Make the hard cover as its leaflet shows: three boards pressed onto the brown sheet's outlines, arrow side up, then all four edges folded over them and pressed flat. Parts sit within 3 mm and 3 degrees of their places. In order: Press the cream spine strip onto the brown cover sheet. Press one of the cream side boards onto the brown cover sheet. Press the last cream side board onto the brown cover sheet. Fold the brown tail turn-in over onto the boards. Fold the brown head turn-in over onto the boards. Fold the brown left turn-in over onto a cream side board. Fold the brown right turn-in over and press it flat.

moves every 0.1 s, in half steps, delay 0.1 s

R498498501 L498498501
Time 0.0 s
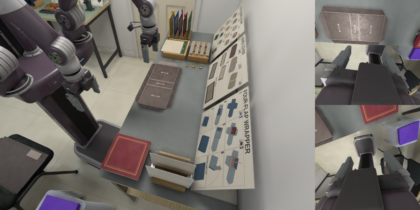C552 R428628356500600500458500409094e388514362 L491627427500600500458500409094e442522440

B501503505
B503512517
B506524533
L503502510 B509534547
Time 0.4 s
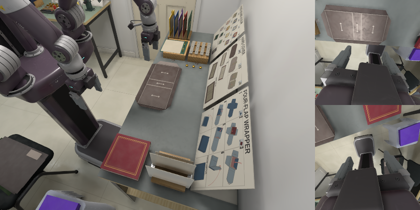C552 R436628365500600500464500407094e394514368 L494626441501600501465501406094e444522448

B510542558
B511548565
B511550568
B510547565
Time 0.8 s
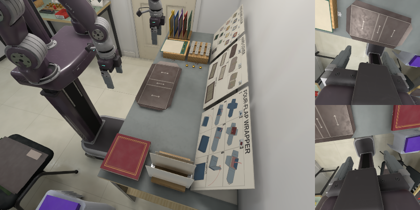C552 R458628400500600500483500401094e415514391 L500627485500600500484500401094e448522480

B509541558
B508534548
B507525535
B504513518
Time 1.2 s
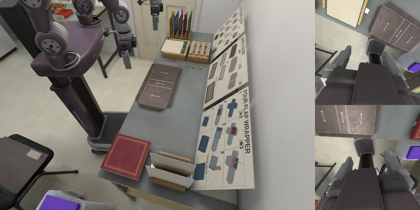C552 R467628424500600499496499400094e427514412 L498627514500600499497500400094e447522504

hold
hold
hold
hold
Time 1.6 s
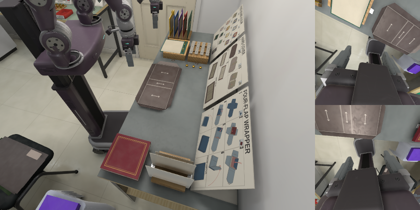C552 R467628422500600500496500400094e428514413 L497626512500600500497500400094e447522506

hold
hold
hold
hold
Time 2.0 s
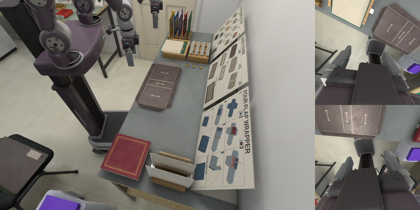C552 R468628423500600500496500400094e428514413 L498627514500600500497500400094e447522506

hold
R498504499 L498504499
R498518501e502520501 L498518501e502520499
R498534501e500536500 L498534501e500536500
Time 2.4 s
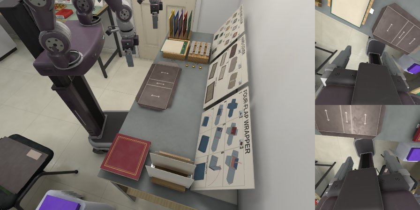C552 R467632423500600500496500400094e428516413 L498630513500600500497500400094e448524506

R498544499e502544499 L498544499e502544499
R498546499e504544501 L498544499e504544501
R498540499e502542501 L498540499e502542499
R499526498e493536498 L498526499e496536499
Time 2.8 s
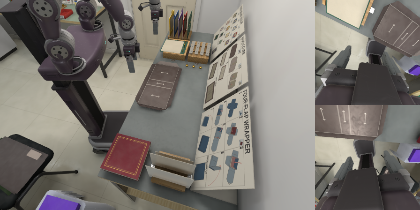C552 R467640423500600500496500400094e429525413 L498639513500600500497500400094e448533506

R498510499e493518498 L498508499e494518500
Re498504501
hold
R500500500
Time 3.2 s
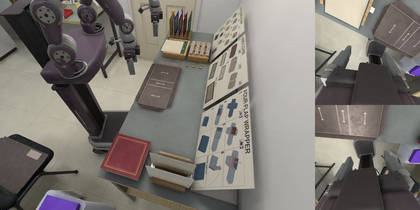C552 R467642423500600500496500400094e428527413 L497640513500600500497500400094e447535506

R500500500 L500500500
R500500494499500498493 L499502496500504500495
R507506475501500491500 L499510482500518500500
R515512454504500484487 L498518467501530498490
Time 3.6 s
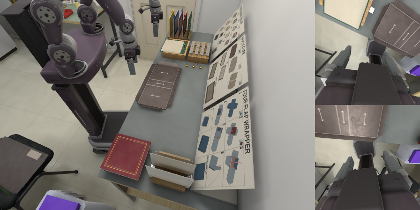C552 R468643421503600500496500400087e428528412 L498641512500600500491500400089e448536505

R521516437502500480500 L498520461501536498500
R524516428499500477491 L498520461501536498495
R525516425497500476500 L499522463501536498500
R526516427494502475490 L499520463501536498495
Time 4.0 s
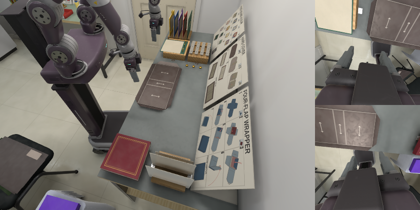C552 R475647404521598501496502400057e429529405 L498647502502600501461502408074e450538501

R527516423490504474500 L499520463499536498500
R526516421489504472490 L497522463499536498495
R525516419489506472500 L499522463501536498500
R525512417487508472490e524522461 L499522463501538498495
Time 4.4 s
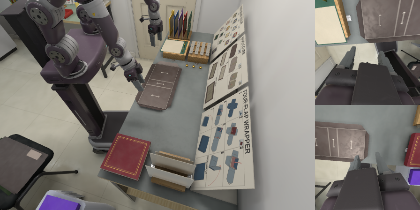C552 R480650390537593495493497400047e433532398 L498651495503600501440503420069e452540496

R523512418485510473500e526526461 L499520463499538498500
R524514422485510473491e529530460 L499520463499536498495
R525514423486510475500 L499522463501536498500
R525512423487510477500 L500520465501536498494
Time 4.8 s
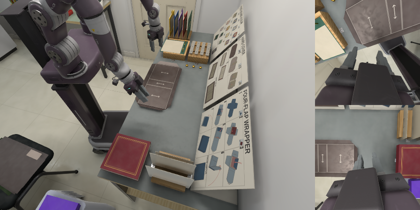C552 R486654373553583483485490402028e439538389 L499657486505600501419505441059e455543491

R521512425490510480500 L500520465499536498500
R521514427490510482500 L499522463499536498495
R521514427493510483500 L499522463499536498500
R521514427496508487497 L500522465501536498495
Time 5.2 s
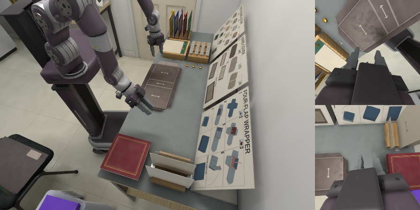C552 R491657356562574475477487404028e443546379 L499662478506600500406506466048e457547486

R520516429500506492500 L500520465501536498500
R520516429505506494500 L497520463500536500495
R520514429507506496500 L497522463499536498500
R520516429507506496500 L500522465499536498495
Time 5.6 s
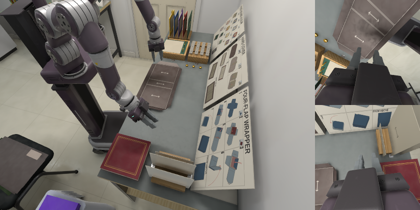C552 R496661341565572474472491404025e443553368 L499667470507600500400507493038e459551481

R521516431507504496500 L500520465499536498500
R519514433509502495500 L500520465501536498495
R517512438509502495500 L500522465501536498500
R512510450507502496500 L498520467499534498500
